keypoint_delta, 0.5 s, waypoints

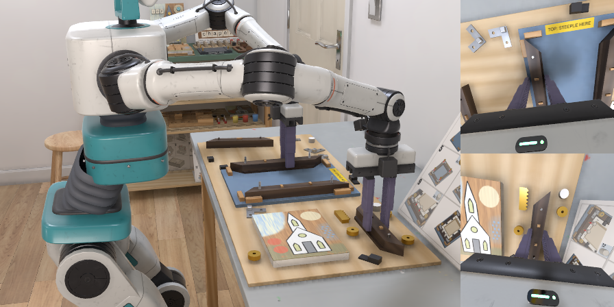R 295 538 1057, -1 100 0, 99 1 15, 27. L 144 530 1433, 0 100 0, 17 0 -99, 40. Base. Camera 1350, -1 33 94, 100 3 0

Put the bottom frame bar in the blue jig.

R499463501509501502490501499 L496467508500500495498500505 B500500500
